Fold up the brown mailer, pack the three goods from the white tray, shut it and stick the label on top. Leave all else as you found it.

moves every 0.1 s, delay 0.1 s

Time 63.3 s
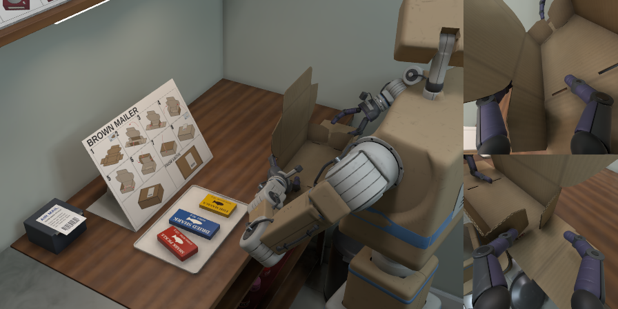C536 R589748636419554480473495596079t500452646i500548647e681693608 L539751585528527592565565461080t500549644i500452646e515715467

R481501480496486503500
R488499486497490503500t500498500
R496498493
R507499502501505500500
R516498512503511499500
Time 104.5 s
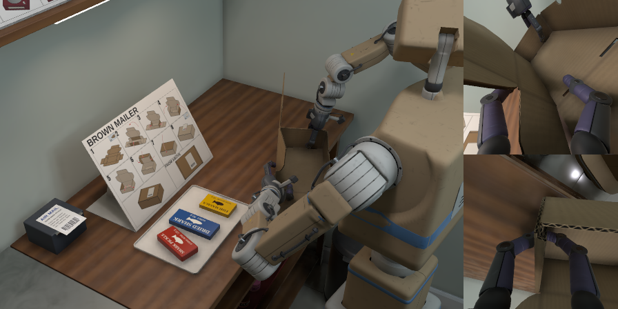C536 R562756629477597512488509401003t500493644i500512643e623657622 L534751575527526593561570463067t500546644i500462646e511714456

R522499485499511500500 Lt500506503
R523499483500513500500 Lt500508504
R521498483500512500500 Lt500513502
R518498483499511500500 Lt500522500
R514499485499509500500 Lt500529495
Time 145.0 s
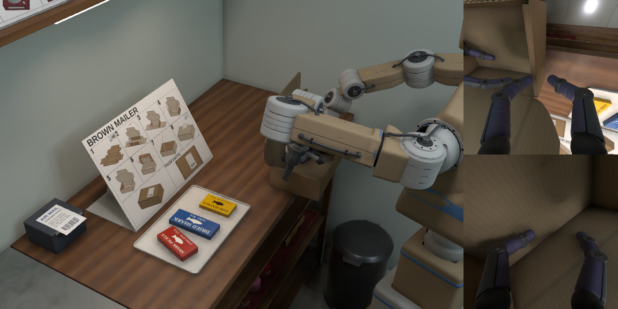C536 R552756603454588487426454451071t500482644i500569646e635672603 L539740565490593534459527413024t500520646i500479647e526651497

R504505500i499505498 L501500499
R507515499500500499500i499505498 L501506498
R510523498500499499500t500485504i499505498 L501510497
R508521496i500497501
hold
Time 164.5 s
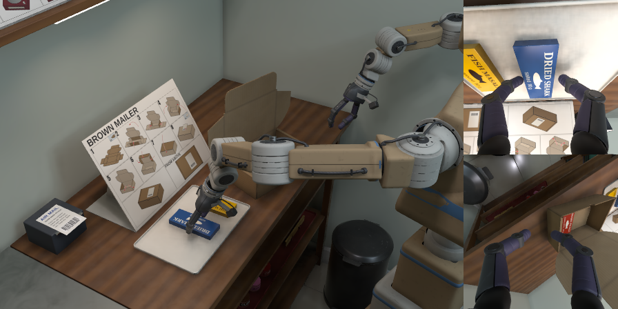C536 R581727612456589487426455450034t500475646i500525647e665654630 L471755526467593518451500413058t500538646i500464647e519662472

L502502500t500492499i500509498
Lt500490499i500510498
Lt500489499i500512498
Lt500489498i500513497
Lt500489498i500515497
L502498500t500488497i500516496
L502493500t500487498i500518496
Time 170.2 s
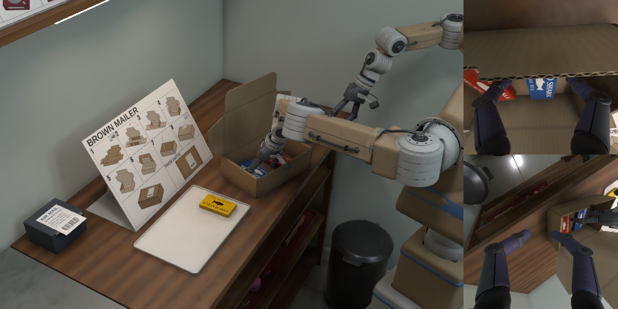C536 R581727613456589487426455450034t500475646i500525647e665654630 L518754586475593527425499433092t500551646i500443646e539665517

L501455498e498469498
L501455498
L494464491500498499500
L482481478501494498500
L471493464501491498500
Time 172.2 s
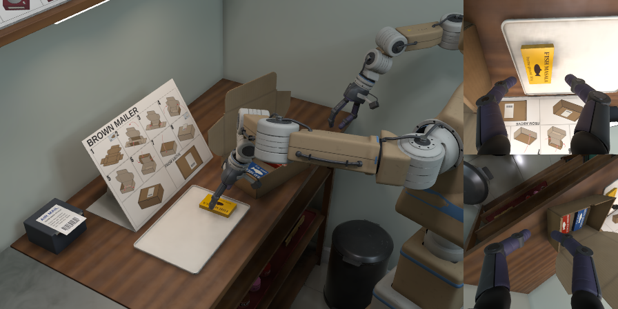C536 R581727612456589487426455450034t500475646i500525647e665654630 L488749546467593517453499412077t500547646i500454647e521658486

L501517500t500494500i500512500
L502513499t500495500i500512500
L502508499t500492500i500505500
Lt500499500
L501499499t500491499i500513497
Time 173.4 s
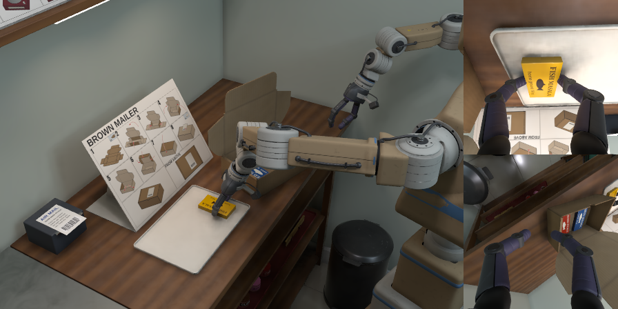C536 R581727612456589487426455450034t500475646i500525647e665654630 L488757546467593517453499412049t500535645i500470646e522664488

L501485500
L501475499
L501467499
L502469500
L502479499
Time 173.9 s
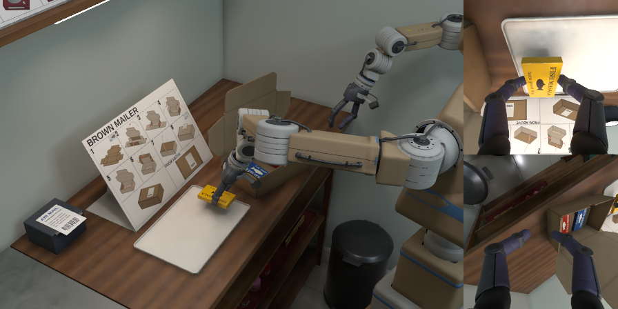C536 R581727612456589487426455450034t500475646i500525647e665654630 L488744546467593518453500412049t500535645i500470646e521657486

L501489499
hold
hold
hold
L512487514500505498500e504492511
L523476529500510497500e508485523
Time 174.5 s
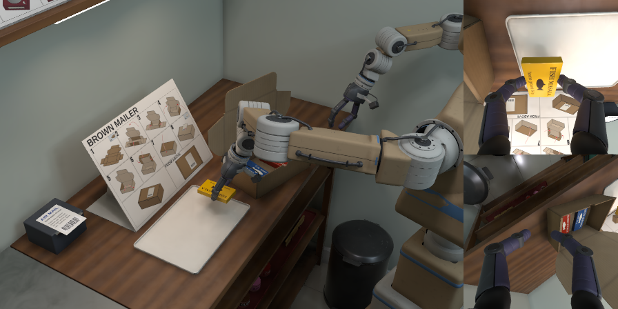C536 R581727612456589487426455450034t500475646i500525647e665654630 L488742546467593517453500412049t500535645i500470646e521656485

L532474540500513498500
L539479546501514498500
L542487550502513500500
L544497551501512502500
L540505546500510503500
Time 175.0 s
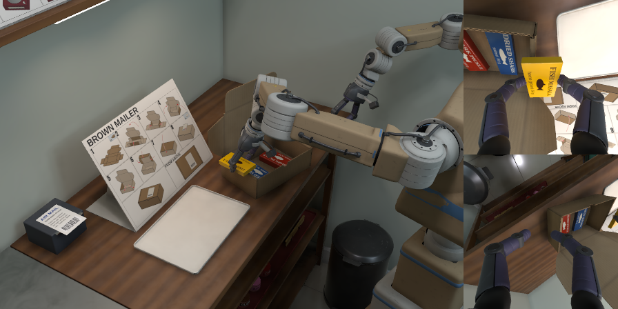C536 R581727613456589487426455450034t500475646i500525647e665654630 L505732569475593525434502425049t500535645i500470646e527650500

L535511539500508503500
L520521522500505502500
L507530506e511517513
L500531498e506518507
L499527497e504521503
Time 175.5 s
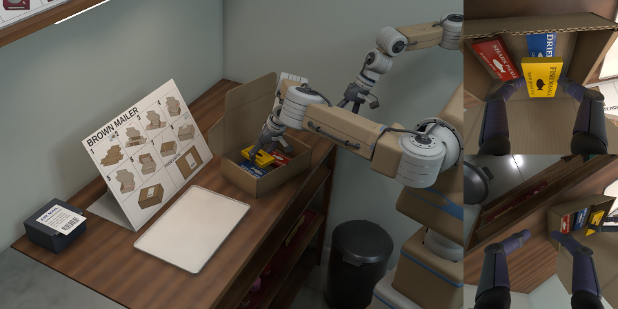C536 R581727613455589487426455450034t500475646i500525647e665654630 L518742586475593527425499434049t500535645i500470646e538656516

L500521498e504518502
L501513498e504511503
L501507498
L500503498
hold
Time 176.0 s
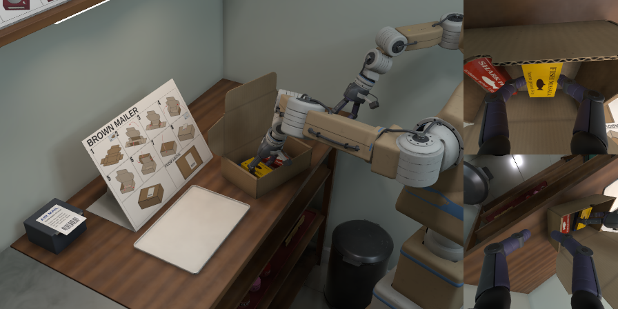C536 R581727613455589487426455450034t500475646i500525647e665654630 L518753586475593528425499434049t500535645i500470646e539663517

L501499498
hold
hold
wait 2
L500498497
hold
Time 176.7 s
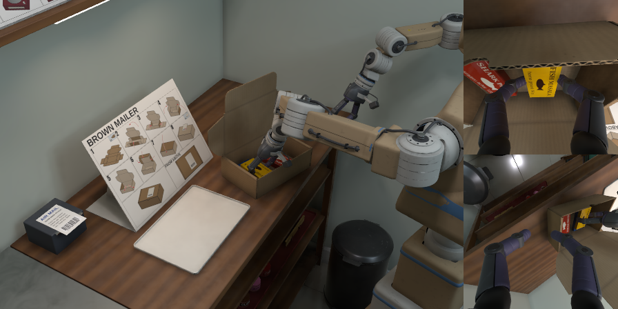C536 R581727613456589487426455450034t500475646i500525647e665654630 L518753586475593528425500434049t500535645i500470646e539664517

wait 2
Lt500484496i500524493
Lt500499500i500501500
Lt500502500i500498500
Lt500504500i500496500
Lt500510500i500489500
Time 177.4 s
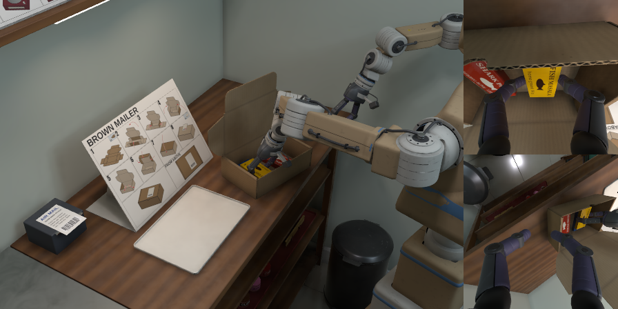C536 R581727613456589487426455450034t500475646i500525647e665654630 L518753586475593528425500433053t500537646i500467646e539664517

Lt500510500i500488500
Lt500504500i500492500
hold
hold
hold
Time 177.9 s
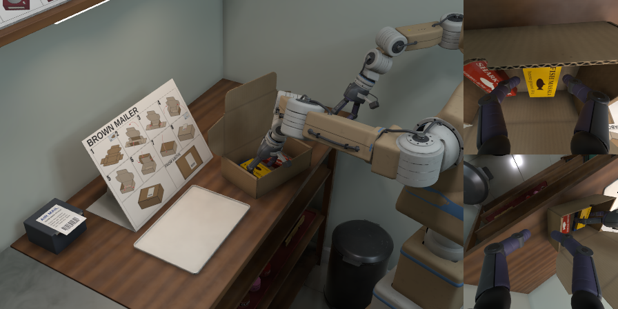C536 R581727613455589487426455450034t500475646i500525647e665654630 L518753586475593528425500434072t500545646i500457646e539664517

L501493498
L501484498
L500472498
L501461498
L501458498
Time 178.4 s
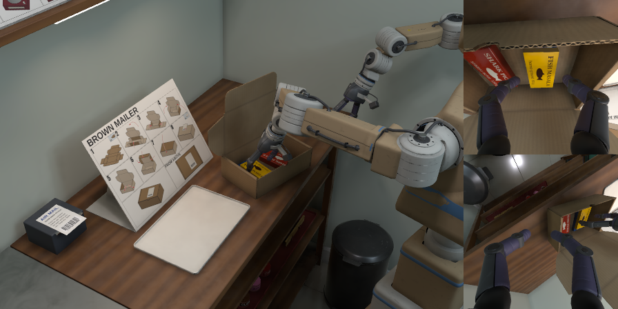C536 R581727613456589487426455450034t500475646i500525647e665654630 L518745586475593528425500434072t500545646i500457646e538660516

L501466498
L500479500503496497500
L500490502509489493500
L500497502514484489500
L499498502517481486500
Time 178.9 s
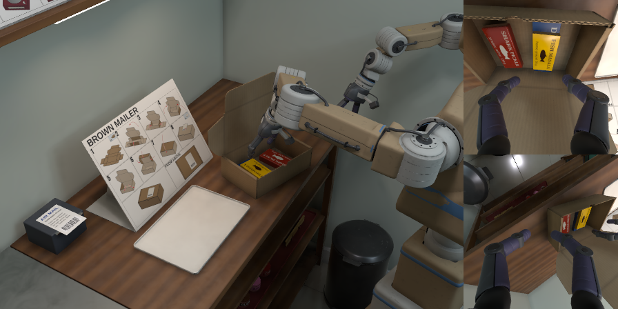C536 R581727613455589486426455450034t500475646i500525647e665654630 L518732587479591536436515424072t500545646i500456646e532654509

L499497502514484488500
L500498501507493494500e495504492
hold
hold
hold
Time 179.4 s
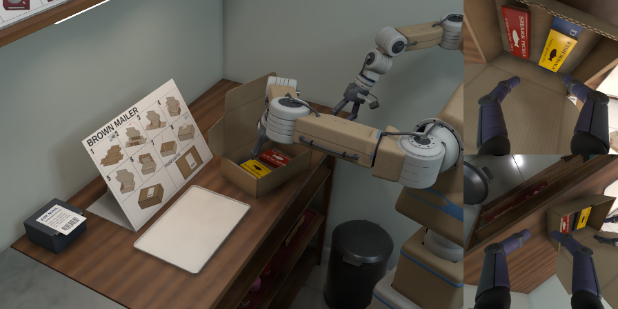C536 R581727613455589487426455450034t500475646i500525647e665654630 L518732588483588545450532419072t500545646i500456646e529656504

hold
R501498499 L501498498
R501493499e498504499 L501493499e501506501
R501485499e498507499 L501485499e501508501
R501478499e498505498 L501479498e502505501
R501477499e497501497 L501477498e503500502
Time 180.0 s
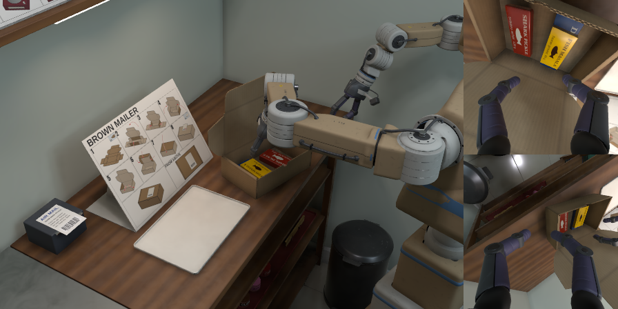C536 R581723613455588486426455450034t500475646i500525647e666655630 L517728588483588545450532419072t500545646i500456646e529657503

R501479499e496498496 L501479499e504497503
R501484499e496498496 L501483499e505497503
R500490499e496501495 L502489499e505501503
Re497505497 Le505506503
L501499499
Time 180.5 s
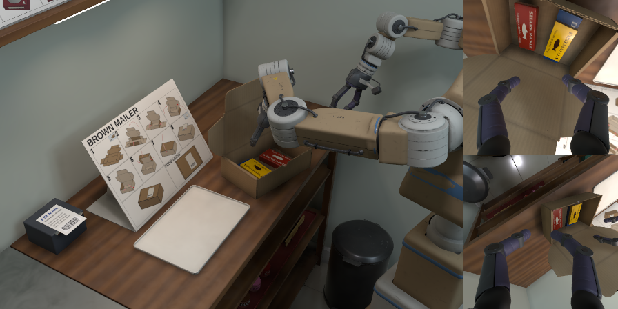C536 R581715613456589486426455450034t500475646i500525647e665655629 L518719588483588545450531419072t500545646i500456646e530657503

hold
R501497499
hold
B502504502
B508515508
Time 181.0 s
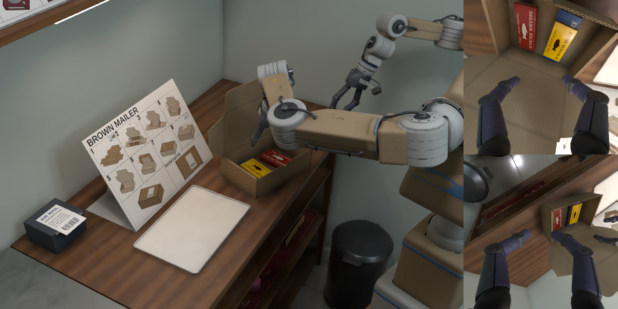C536 R581715613456589486426455450034t500475646i500525647e665656628 L517720588483588545450531419072t500545646i500456646e530658503

B515528516
R495499496 B520539522
B523546526
B524549527
B522545525
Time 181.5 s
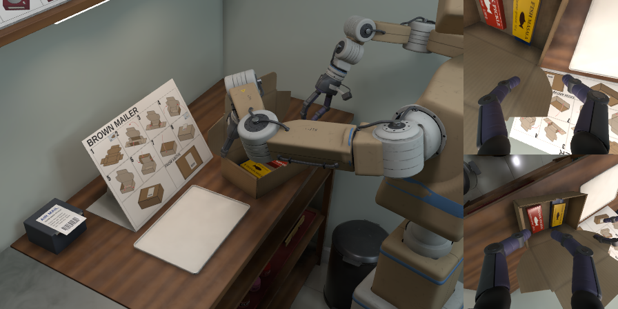C536 R553715601457589483430455445034t500475646i500525647e639656624 L491720572480588543457531416072t500545646i500456646e513658490

B518536520
B512523513
hold
hold
hold
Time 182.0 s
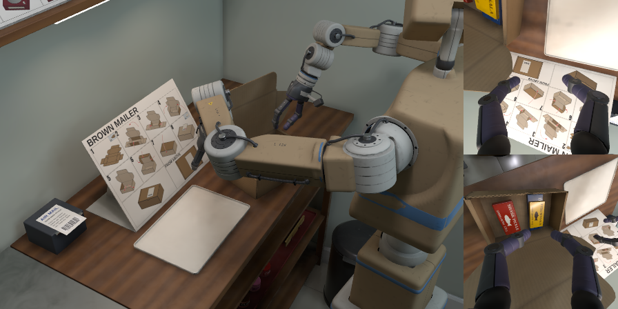C536 R535715592458589481433455441034t500475646i500525647e616656619 L475719560477588542461531414072t500545646i500456646e498658477

hold
hold
hold
hold
hold
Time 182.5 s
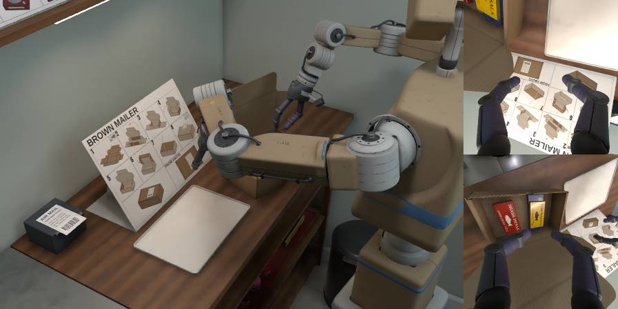C536 R534715592458589481433455441034t500475646i500525647e615656618 L474720559477588542461532414072t500545646i500456646e498658477

hold
hold
R505499506496508504500 L497500502506483500500t500492500i500507500
R508500513491516507500 L493502505513466500500t500488500i500512500
R512501517487520509500 L493503507518459501500t500488500i500512500
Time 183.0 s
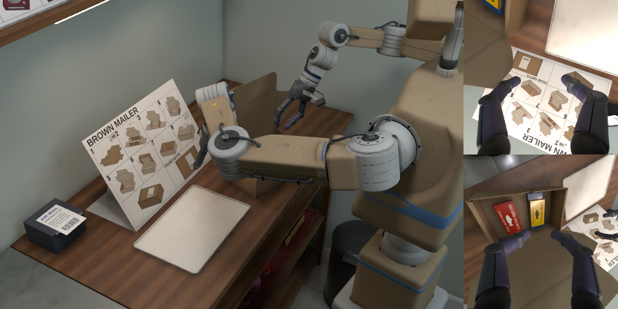C536 R536715594453586481430450449034t500475646i500525647e618658619 L473720560470585543477537410065t500541646i500459646e498660477

R513500519485522510500 L492503507522458501500t500488500i500512500
R515499522482524511500 L491502506527459499500t500497500i500505499
R517499523480525511500 L492501504531462498500t500488497i500519495
R519497524478527510500 L493500501535469496500t500497499i500505499e501519481
R520496525476527509500 L495499498537478493500t500486497i500519495e495510474
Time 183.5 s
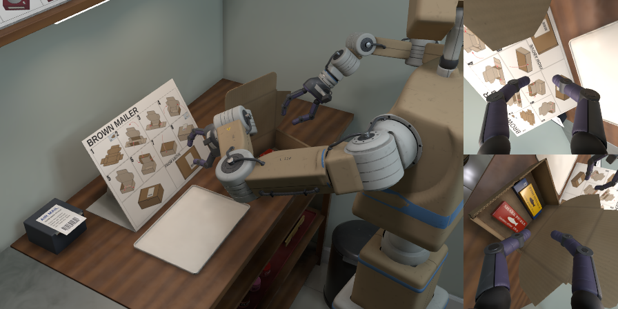C536 R543715606430569482429429503034t500475646i500525647e643669624 L467721564439566544538573444030t500525644i500478644e502674475

R520496527474526509500 L496498497538488487500t500502502i500495503e493507466
R520496529472526509500 L498497497538497483500t500495500i500507499e494509462
R517497530471525510500 L500494497536504479500t500506502i500490503
R514498532470523510500 L501493499534510474500e500509464
R510501534470521511500 L502493502530515471500e500504475
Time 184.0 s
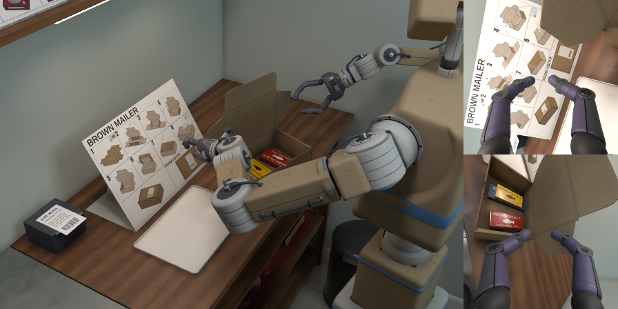C536 R552713622414550490457440567034t500475646i500525647e667675622 L466720565449545573568573502025t500522645i500481645e500680457

R507504535469518512500 L504495504526518468500e501503489
R503506533470515513500 L505496506521518467500e502502505
R500506531472512513500 L505496507517518467500
R499507528474509512500 L505496508513517469500
R498506523477507510500 L505496508509515473500
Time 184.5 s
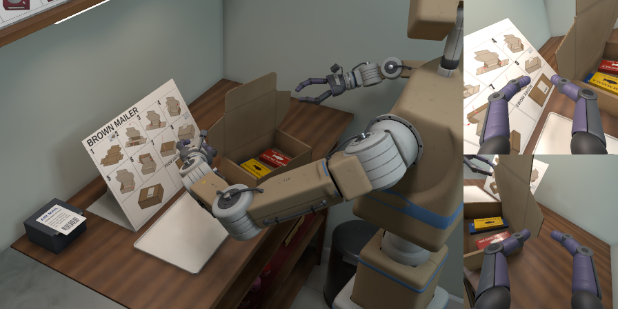C536 R554715642403526495490484598034t500475646i500525647e670682617 L469718570497525597598519498034t500525646i500475646e501681454

R495503509486504506500 L508496507505509484500
R493499496 L510496506502503495500
R495498493 L508497502
hold
hold
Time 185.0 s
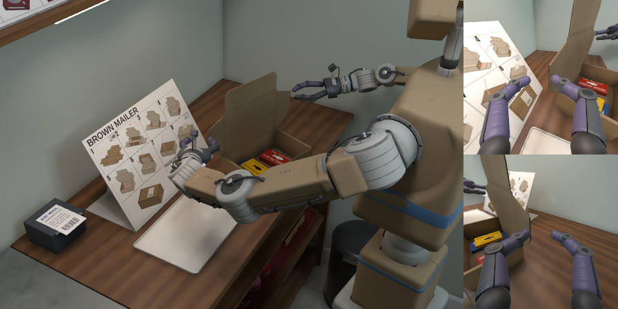C536 R551717645402518495495500600034t500475646i500525647e665687615 L473717573513517598599500487034t500525646i500475646e503680465

hold
hold
hold
R500498497
hold
R500498497
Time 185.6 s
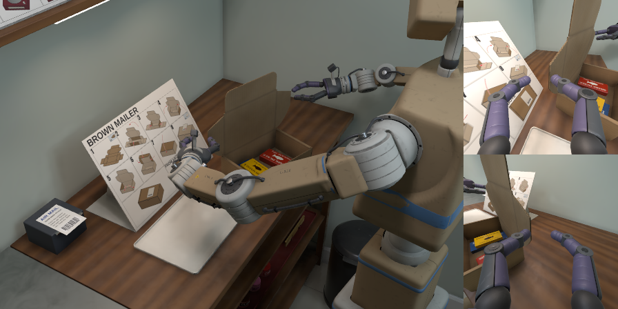C536 R551717645402518496495500600034t500475646i500525647e665687615 L473717573513517598599500487034t500525646i500475646e502680465

hold
hold
hold
R495498490t500505500i500495500 L508498500500501500500t500496500i500504500
R490498482500501501500 L515498502
R488498481i500495500 L516499506t500496500i500504500
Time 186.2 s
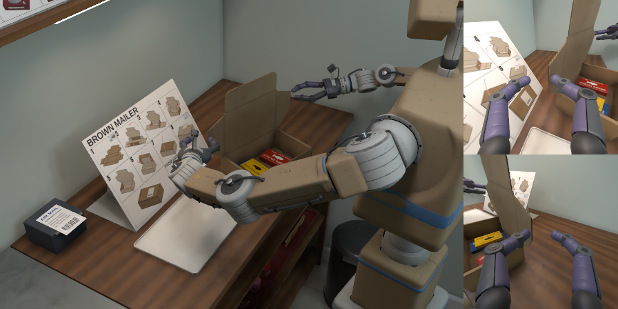C536 R550717643402518495495500600032t500476646i500524647e665687614 L474717574513517598599500487032t500524646i500475646e503681465

R488498486t500505500i500495500e492502500 L513499508t500496500i500504500
R492499491i500495500e493500502 L509499507t500496500i500504500
R497498496t500504500i500495500e495501500 L505498503t500496500i500504500
Rt500504500i500495500 Lt500496500i500504500
Rt500504500i500495500 Lt500496500i500504500
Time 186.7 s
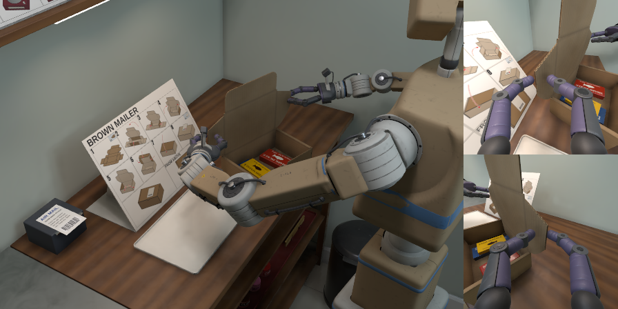C536 R545717637402517496496500600017t500483646i500517647e663690613 L480717578513518598599500486019t500518646i500482646e504682465

Rt500504500i500495500 Lt500496500i500504500
Rt500505500i500494500 Lt500496500i500504500
Rt500505500i500494500 Lt500496500i500504500
R501499497t500505500i500494499 L502498497t500496500i500505500
R505499490500502500500t500501500i500497499 L508499493500498500500t500496500i500505500
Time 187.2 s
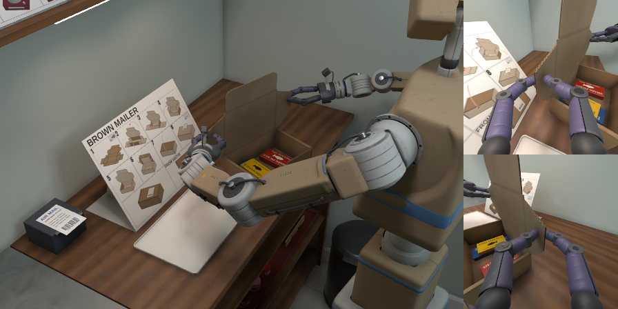C536 R545717637402517496496500600004t500490646i500511647e663690613 L480717578513517598599500486008t500511646i500487647e504682465

R509499481501504500500t500510495i500482491 L515499489500496500500t500496500i500502500
R510500473501507500500t500520488i500467479 L523500487500493500500t500501500i500502499
R507500471500511500500t500525484i500459470 L527500488501489500500t500491495i500518491e510519472
R504501473500515500500i500461471 L525501491501485500500t500481489i500532481
R501501476500518500500i500460471 L523501495501482500500t500475484i500540472
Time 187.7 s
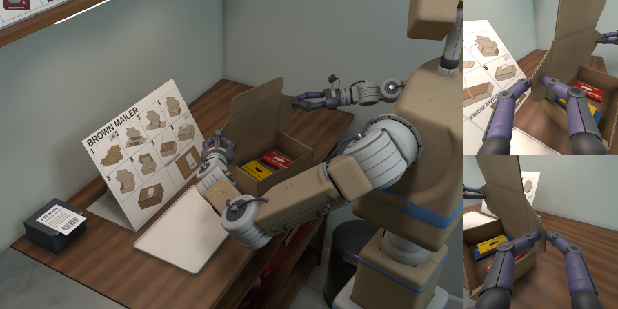C536 R549717628402518507507500600000t500494644i500508646e671693607 L488717573503518598600500497001t500507645i500490646e506689452

R498502478500519501500t500522487 L521502499501481500500i500538474
R496503480500520501500i500461472 L520502501501481500500t500478486
R495504481500520500500 L519503502500481500500
R494504482500519500500e471529453 L519504503500481500500
R492505483500519500500 L518505505500481500500
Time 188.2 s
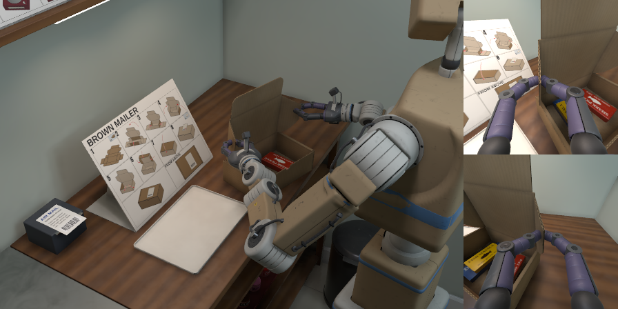C536 R549718618410517541541500591000t500495644i500507645e669708588 L497718572468517593595501532000t500505644i500492645e520702450

R491505484500520500500 L518505506500481500500e540519532
R492505486500519500500 L517505507501482500500
R493505487501517500500 L515506506502484501500t500477485i500536476
R498509488503511502500t500524485i500463474 L514510500502490503500
R504513489504504504500 L514515495503497504500
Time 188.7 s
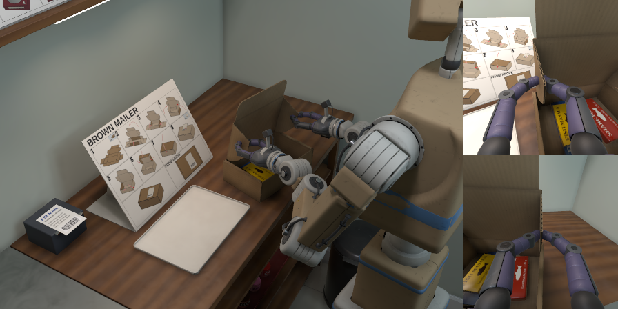C536 R546720611428515568569500572000t500494644i500506645e650717562 L504720574439515578579499562000t500505644i500492645e540711465

R508516490505498505500 L511518493505502505500
R508518491507494505500 L509521492506505506500
R508519493507493506500 L507523492506507506500
R508519495506493507500 L505525493506508505500
R506517496505493506500 L503523495505508504500
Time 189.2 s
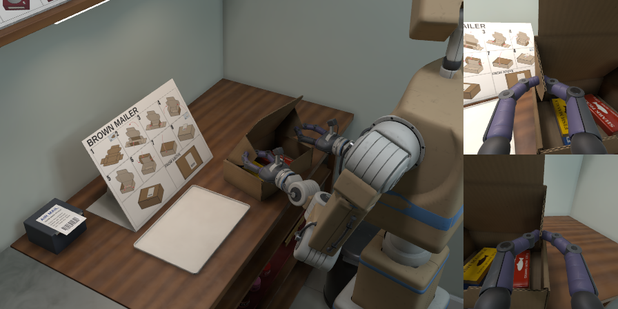C536 R550729607426501567567500574000t500494644i500506645e655717560 L509728569440500580580500560000t500506644i500493644e545714461

R505513497504494505500 L502519496504506504500
R503507498 L502512498502504502500t500476484i500535477
hold
L501504501
hold
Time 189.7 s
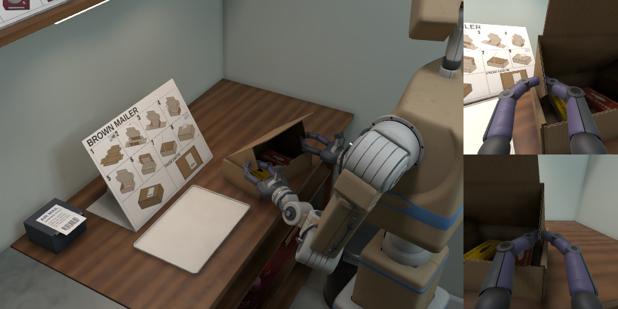C536 R552735605421491561562500579000t500493645i500506645e657717561 L510734567447490584584500554000t500506644i500493644e546714460

Rt500519489i500471483
Rt500507497i500489496
Rt500499500i500501500
Rt500497500i500503500
Rt500495499i500504499
Rt500481500i500517500
